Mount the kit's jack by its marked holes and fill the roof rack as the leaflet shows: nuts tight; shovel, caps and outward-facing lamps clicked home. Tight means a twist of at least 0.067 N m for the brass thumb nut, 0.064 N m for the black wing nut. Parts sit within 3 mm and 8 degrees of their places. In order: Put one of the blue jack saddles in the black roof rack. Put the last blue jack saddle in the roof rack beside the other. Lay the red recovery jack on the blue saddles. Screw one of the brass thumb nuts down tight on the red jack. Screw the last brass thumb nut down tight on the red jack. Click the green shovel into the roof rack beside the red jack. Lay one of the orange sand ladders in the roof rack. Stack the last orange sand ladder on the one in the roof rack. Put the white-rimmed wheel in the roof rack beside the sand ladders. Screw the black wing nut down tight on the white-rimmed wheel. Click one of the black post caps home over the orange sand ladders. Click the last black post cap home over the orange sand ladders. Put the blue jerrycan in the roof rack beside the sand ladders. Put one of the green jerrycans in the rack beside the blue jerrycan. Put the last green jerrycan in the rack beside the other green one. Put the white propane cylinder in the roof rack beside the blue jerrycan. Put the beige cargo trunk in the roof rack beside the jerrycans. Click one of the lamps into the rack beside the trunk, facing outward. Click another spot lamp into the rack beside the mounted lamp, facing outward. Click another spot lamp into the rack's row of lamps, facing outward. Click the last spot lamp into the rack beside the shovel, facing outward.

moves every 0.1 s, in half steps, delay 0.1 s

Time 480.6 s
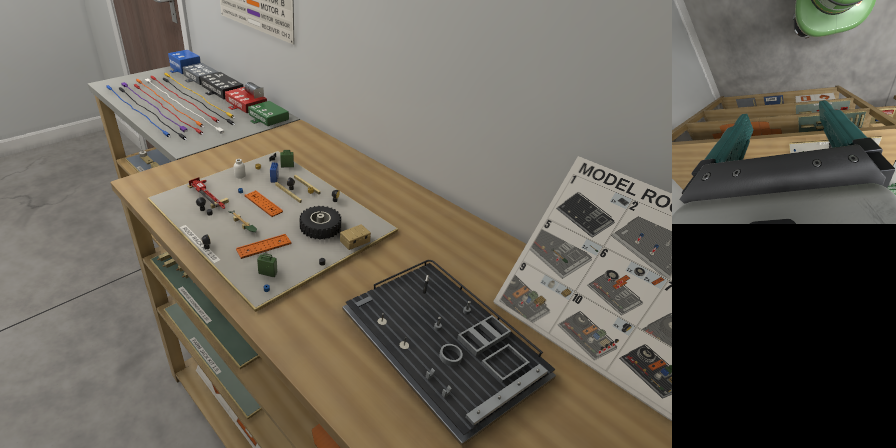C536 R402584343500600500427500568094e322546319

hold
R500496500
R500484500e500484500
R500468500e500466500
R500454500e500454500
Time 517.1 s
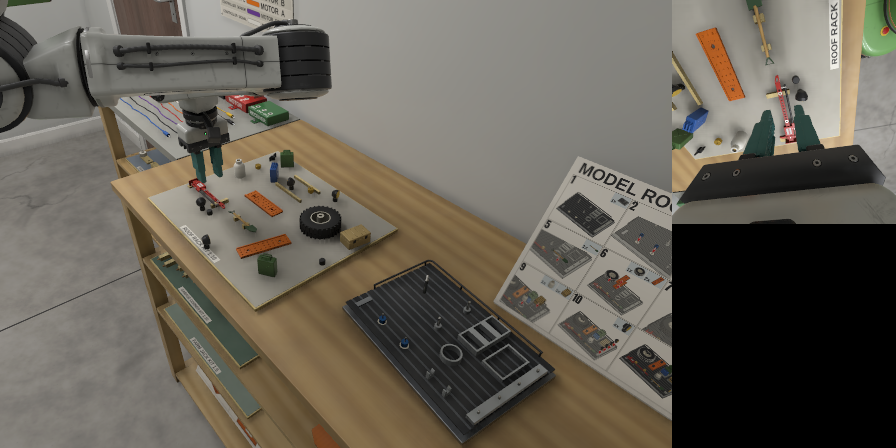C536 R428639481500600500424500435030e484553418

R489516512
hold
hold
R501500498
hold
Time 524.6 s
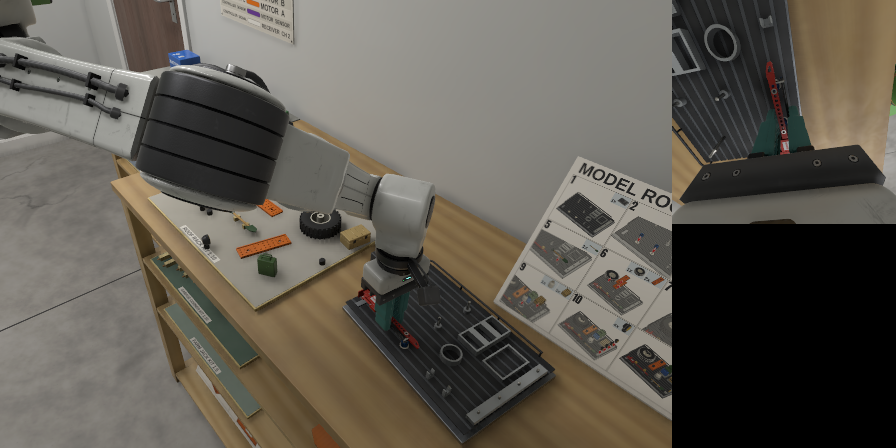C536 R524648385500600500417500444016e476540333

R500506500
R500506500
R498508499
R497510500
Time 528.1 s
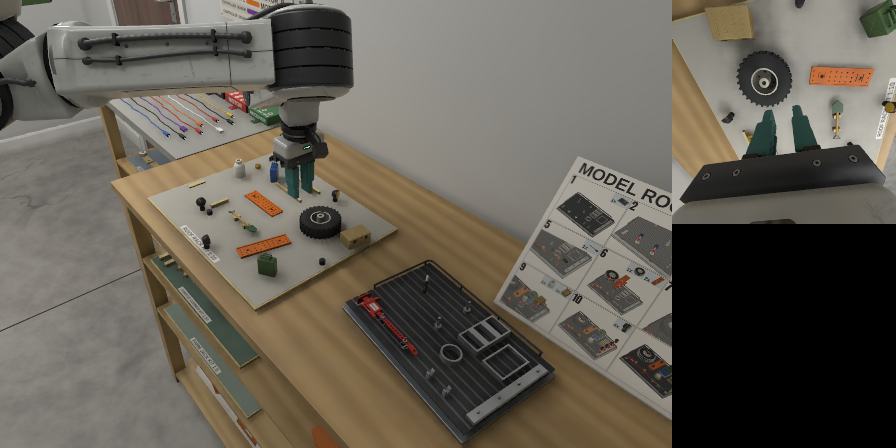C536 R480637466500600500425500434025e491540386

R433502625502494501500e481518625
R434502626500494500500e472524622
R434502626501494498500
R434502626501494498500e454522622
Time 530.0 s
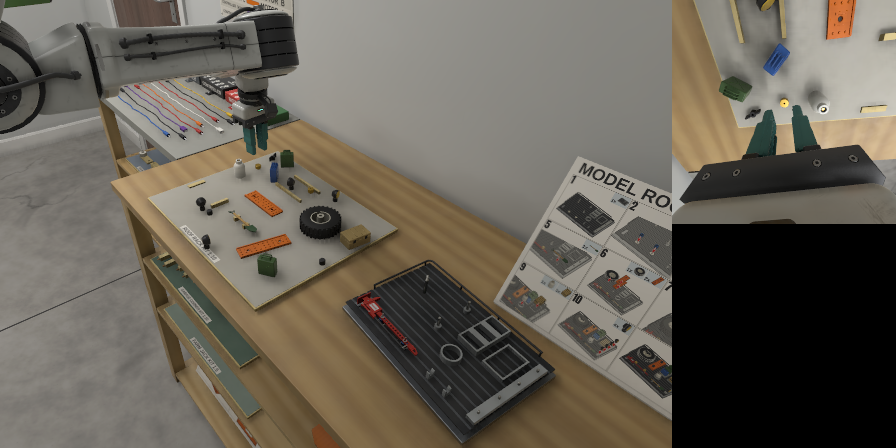C536 R450645520500600500432500427025e470555442

R500540500e492522506
R500532500e493514505
R500522500
R498516499500500500475
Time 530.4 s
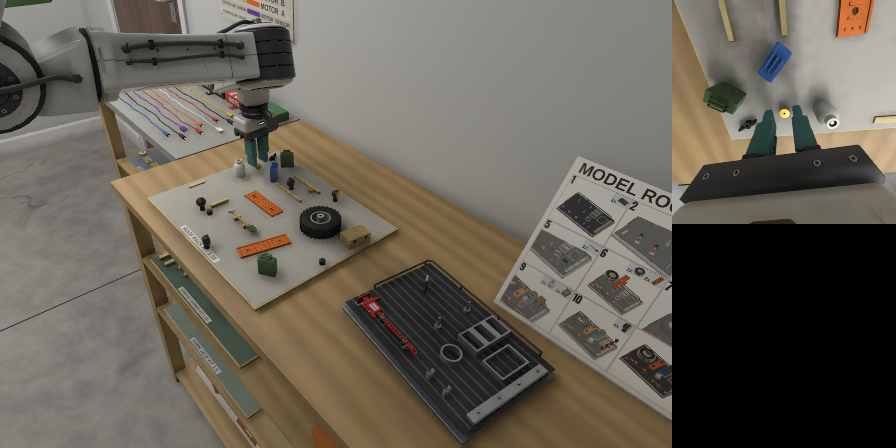C536 R450653520500600500432500427025e469560443

R500508500
R500504500
hold
hold
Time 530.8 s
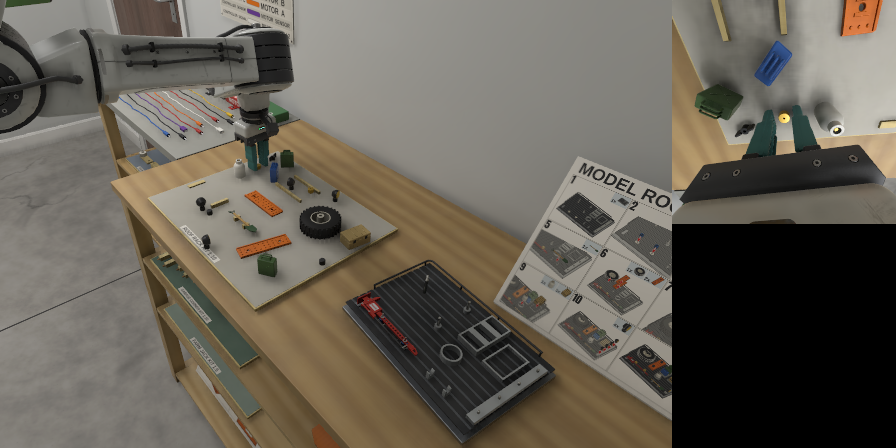C536 R450656520500600500432500427024e468562443

hold
hold
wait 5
R500478500
R501452498
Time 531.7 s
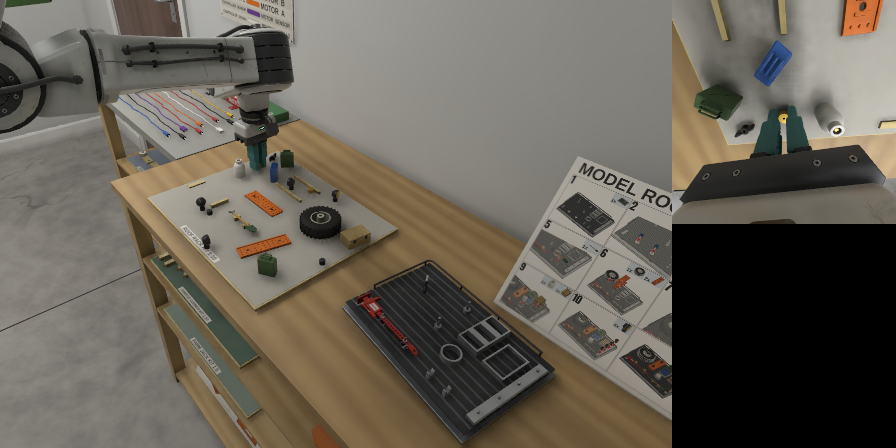C536 R450656520500600500432500427013e468562443

R502428494e516452488
R506422484500496500500e520446483
R525432453500484500500e537448455
R544454416497474500500e553456421
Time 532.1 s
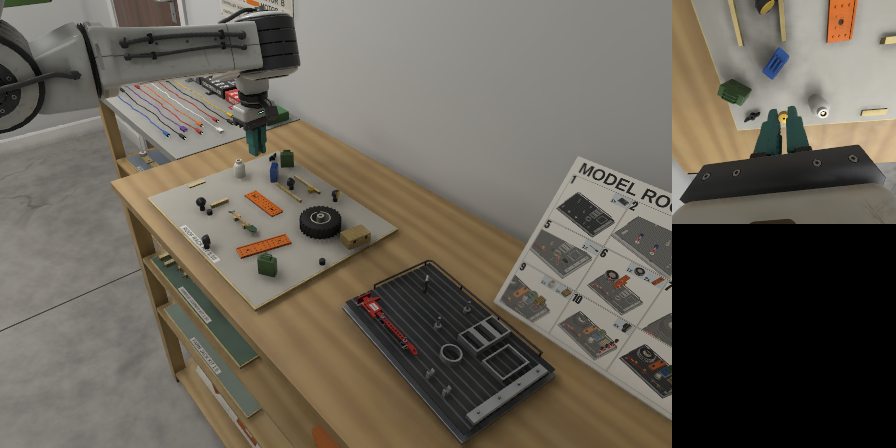C536 R451643519500600501433501426013e472553441

R557476390499466502500e559468397
R562490381499462502500e555476386
R564496378500462500500e546478384
R563498377500462500500e536476383
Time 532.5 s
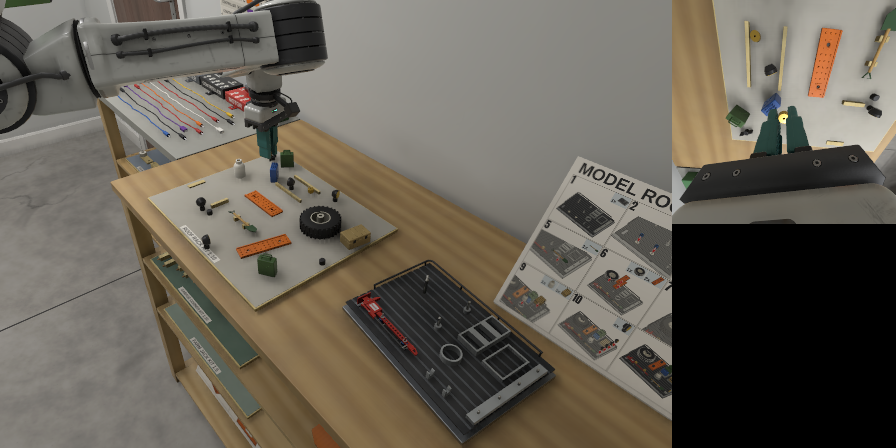C536 R462636498500600501451500413013e484546421

R563498377499462502500e527474385
R564496378497462500500e518474385
R563496380498462499500e510472386
R562498378500460500500e501472389
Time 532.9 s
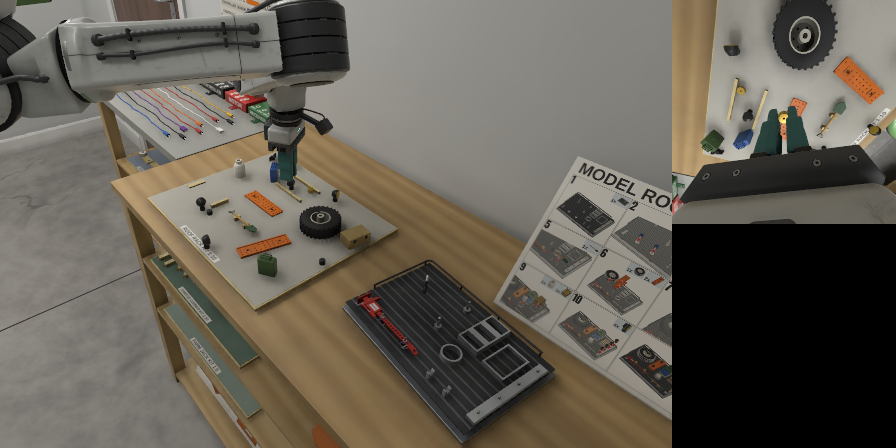C536 R476636473500600500477500403013e490540396

R563496380500460500500e494472388
R564496378500462500500e487476390
R564498378500462500500e481478398
R563498380499462502500e475474404
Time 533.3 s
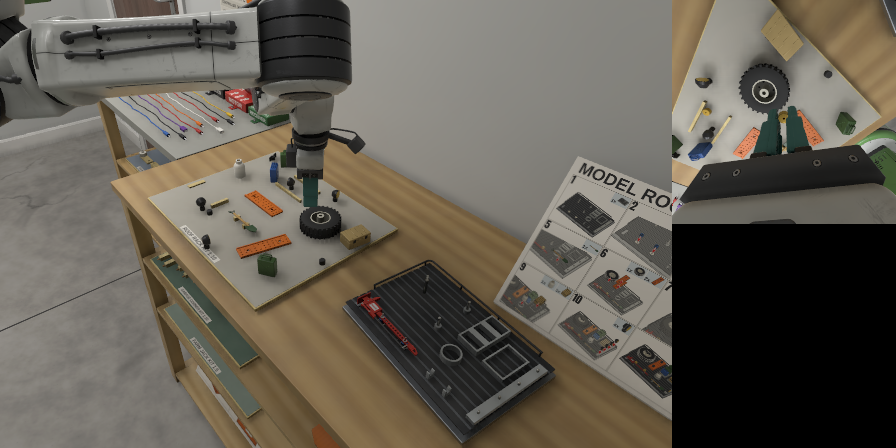C536 R490635448500600500506500400013e490534372

R563496380497462500500e472478411
R564494378498462499500e468478416
R563496377500460500500e465482421
R564496378500460500500e464484429
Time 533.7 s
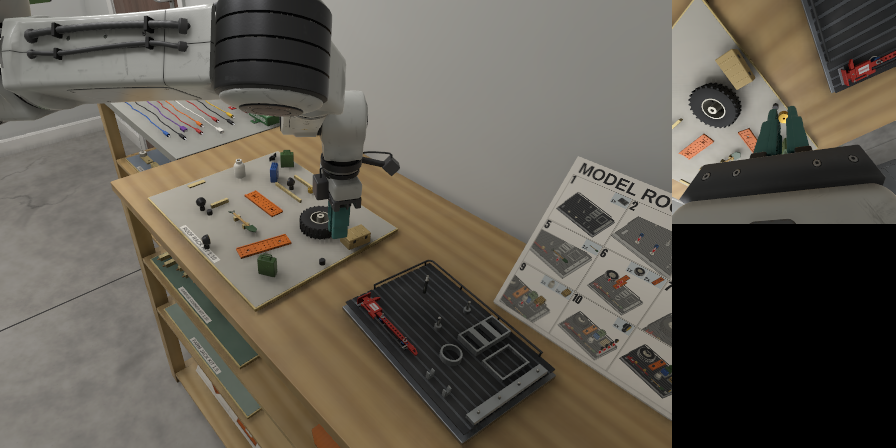C536 R504634423500600500533500406013e484530353

R563498380500462500500e465492434
R561502386500464500500e469500444
R548526409500470500500e482522460
R532550440498480499500e496536480
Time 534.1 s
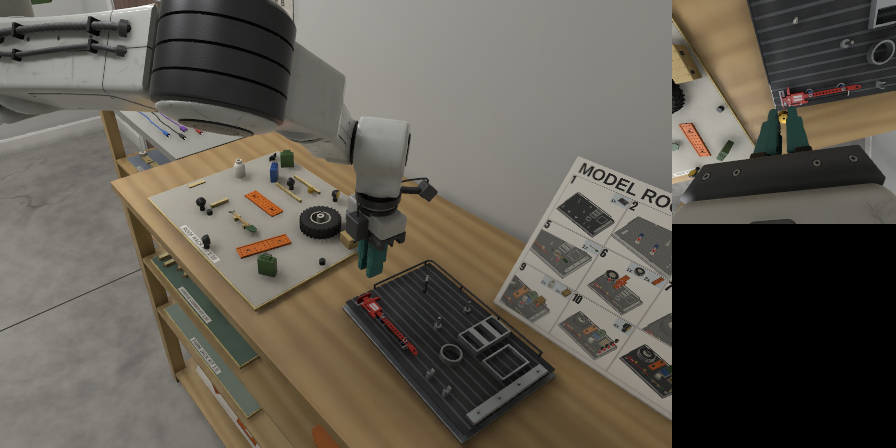C536 R517634398499600500557500418013e477528338

R515556471498490499500e505538497
R506542490
R498524499
hold
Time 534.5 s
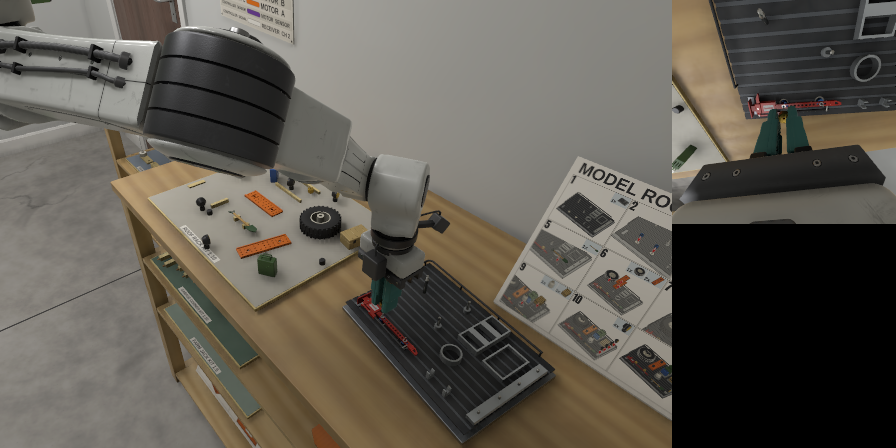C536 R522644389500600500565500424013e477535336

R499500502
hold
hold
R500498500500498500500
hold
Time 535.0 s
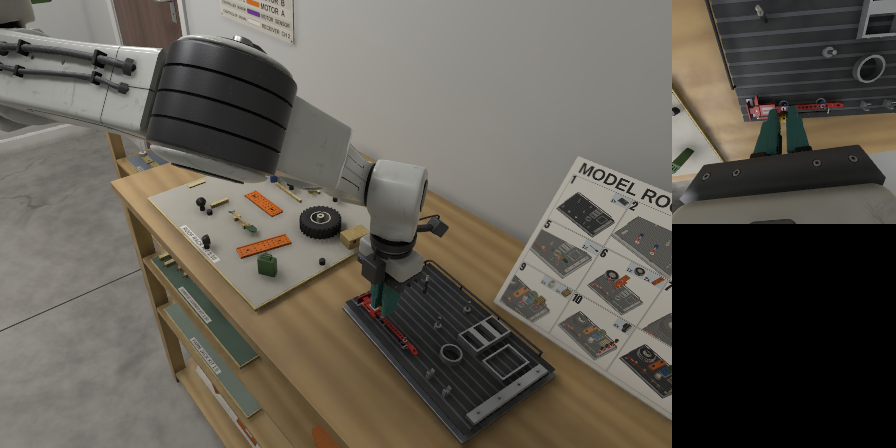C536 R522645389500600500565500424013e477536336

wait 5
R500502500
R500504500
R500504500
R500504500
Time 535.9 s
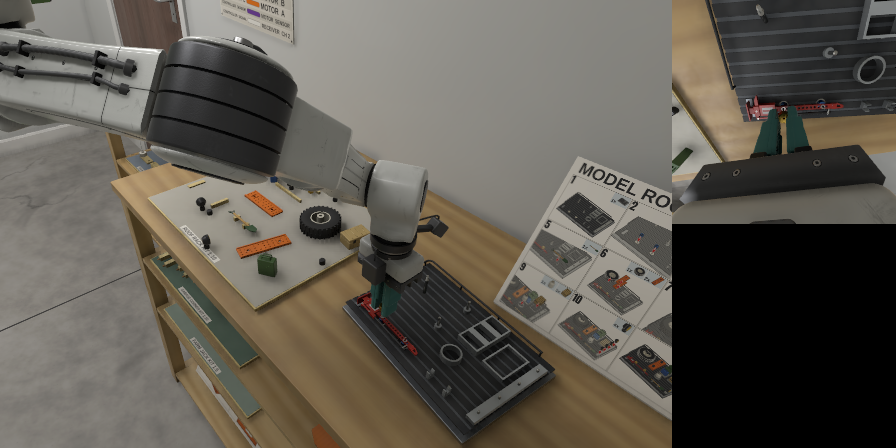C536 R522646389500600500565500424013e477536336

R500504500
R500506500
R500506500
R500506500
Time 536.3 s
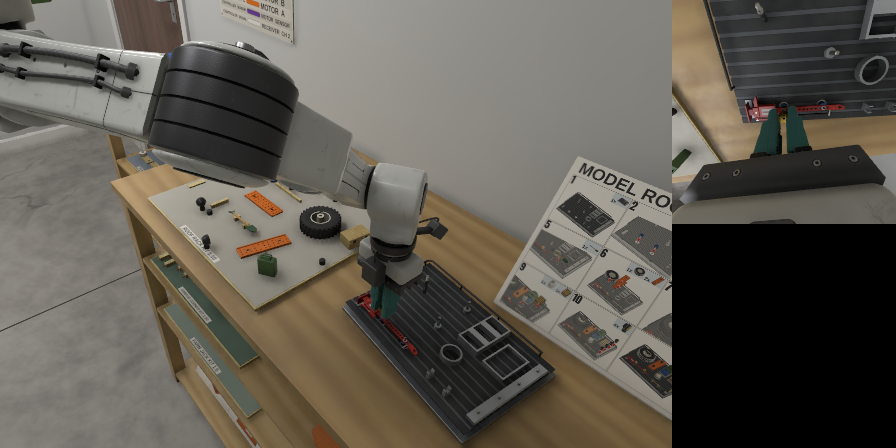C536 R522647389500600500565500424013e478537336

R500504500
R500508500
R500508500
R500506500
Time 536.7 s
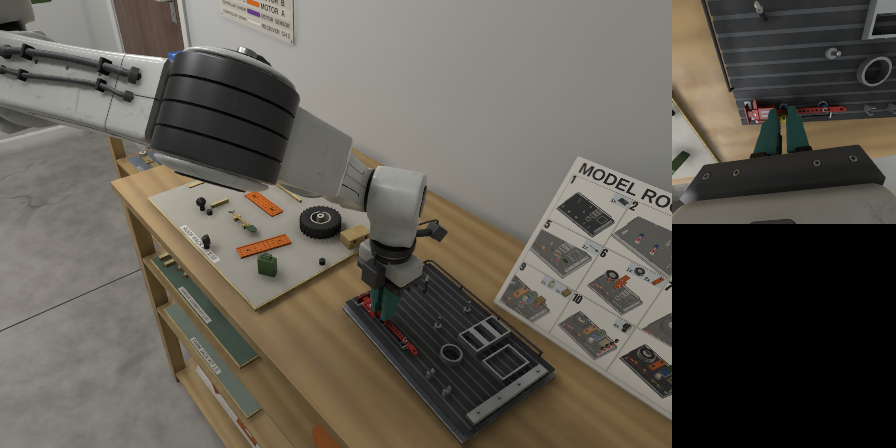C536 R522648390500600500565500424013e478538336

hold
hold
R499500502
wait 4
R497500500500538500500
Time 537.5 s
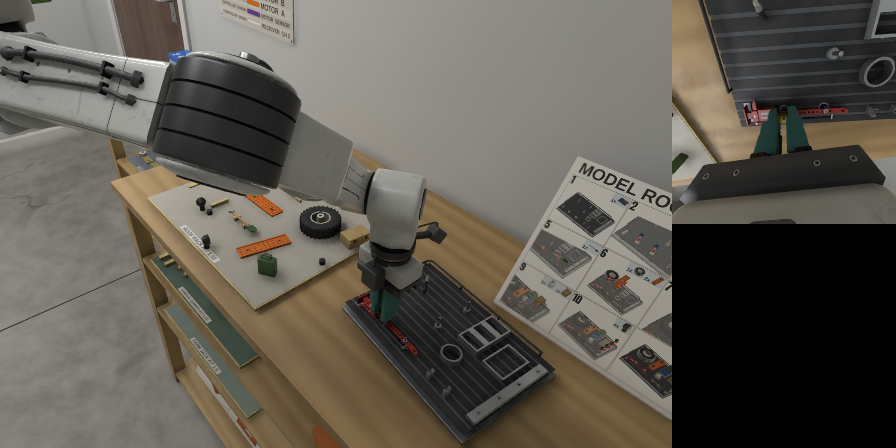C536 R522649390500600500565500424013e478539336

R499500502500576500500
R499500502500600500500e497504495
R499500502500608500500
R499500502500614500500e497506495
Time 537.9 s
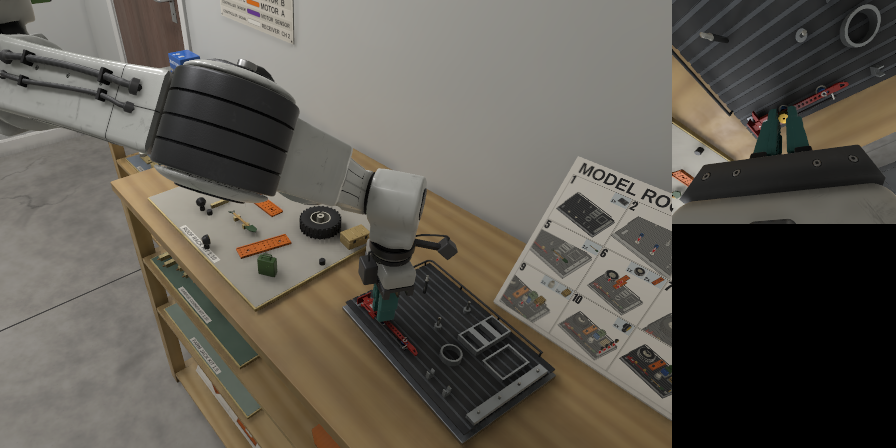C536 R522649390500600500516500401013e478540336

R499500502500616500500
R499500502500616500500e497506495
R499500502501616498500
R499500502501616498500e497506495
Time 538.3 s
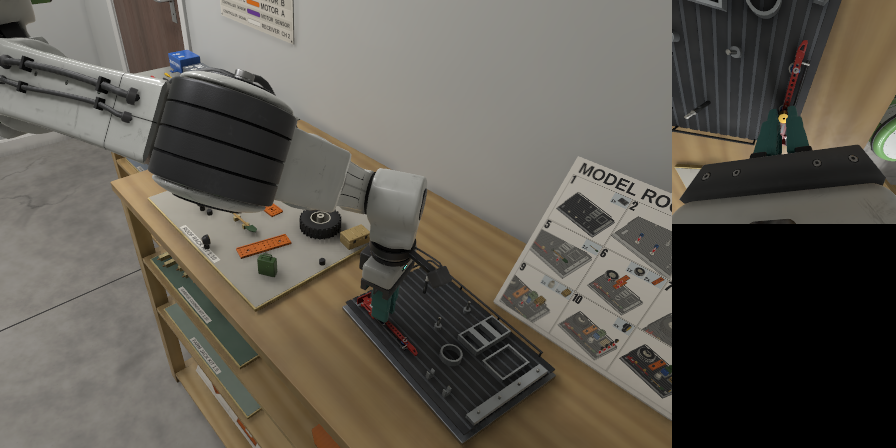C536 R522649390500600500438500421013e477542335

R499500502500614500500
R499500502500614500500
R499500502500616500500e497512495
R499500502500616500500
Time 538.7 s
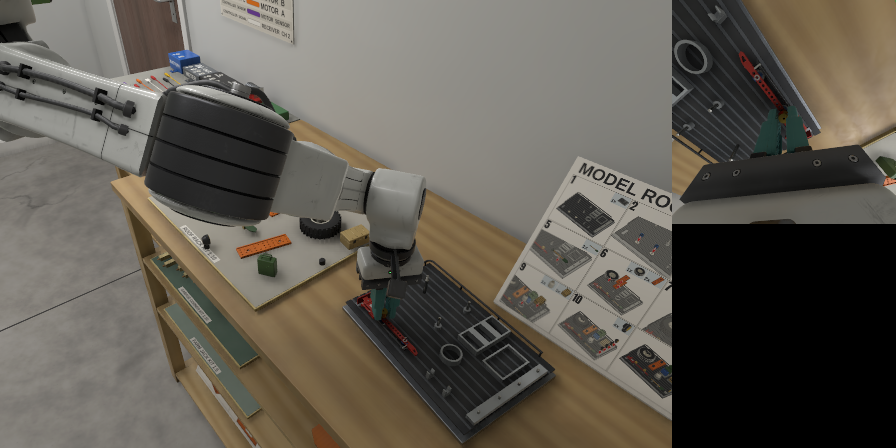C536 R522649390500600500400500492013e476544333

R499500502501616498500
R499500502501616498500e495514490
R500500500502616501500
R500500500502614501500e498512496
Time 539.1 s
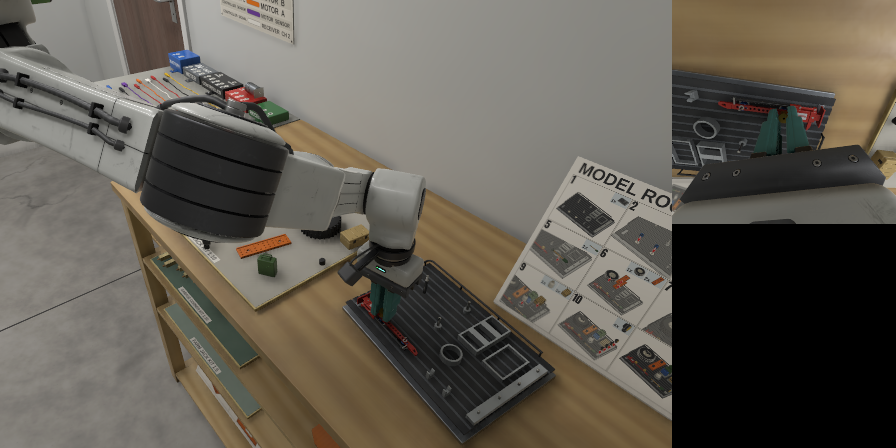C536 R522649390501600499427501569013e476547332

R500500500500616500500
R499500502500616500500
R499500502501616498500e492518491
R500500500501614498500
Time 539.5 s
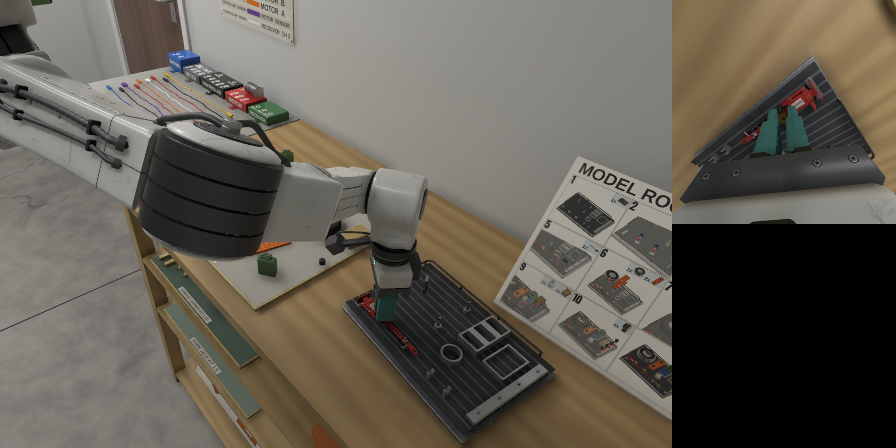C536 R522649390500600500502500600013e475550331

R500500500500614500500e495518496
R497500500500616500500
R497500500500616500500e495520496
R497500500500614500500
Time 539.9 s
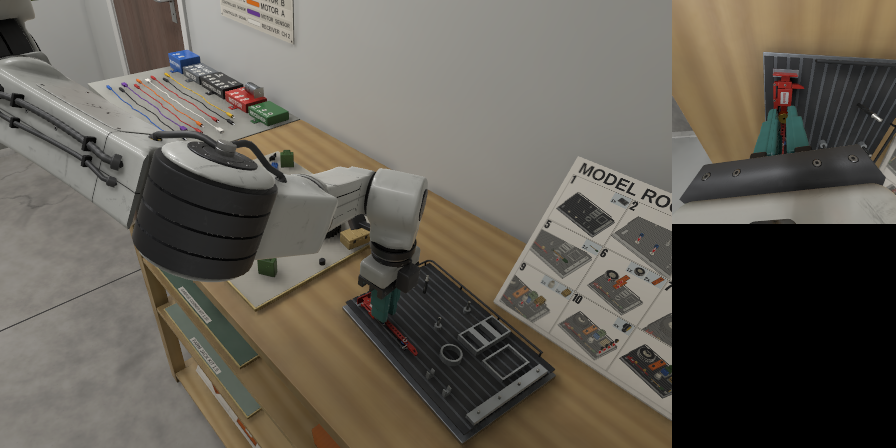C536 R522649390500600499575500566013e473554329

R497500500500610500510e494520495
R497500500500592500509
R497500500500568500500e497512497
R500500500501536498500
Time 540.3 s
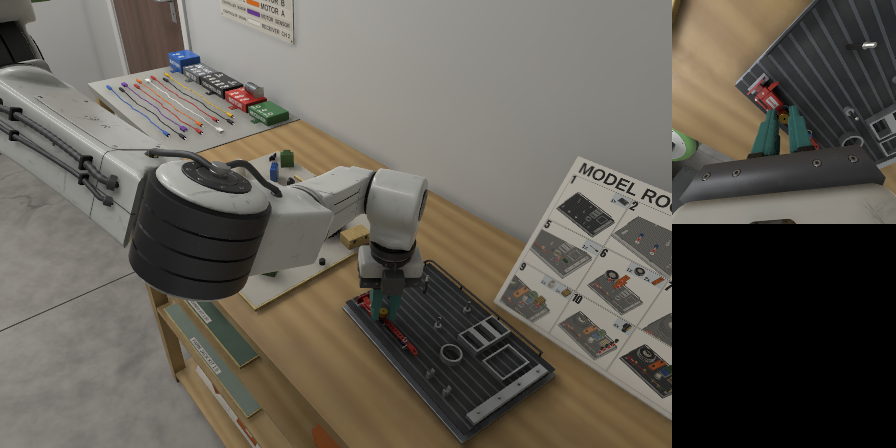C536 R522649390499600500600501500022e472558328

R500498500500512500500
R500498500500502500500
hold
hold
hold
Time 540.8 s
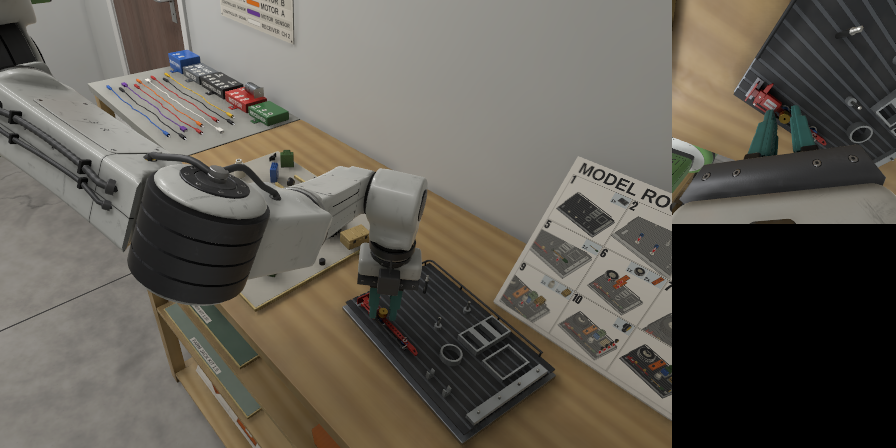C536 R522649390500600500599500490022e472559328

hold
R500500500500462500500
R500500500500420500500e508484507
R502500501500396500500
R500498500500386500500e509476508
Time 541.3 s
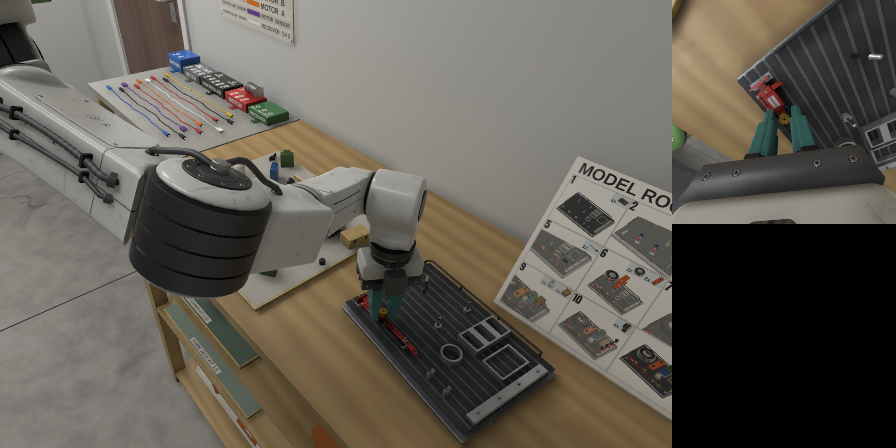C536 R522649390500600500596500526022e472557328

R500500500500382500500
R500498500500380500500e506476505
R499500502500380500500
R500498500500380500500e508476509
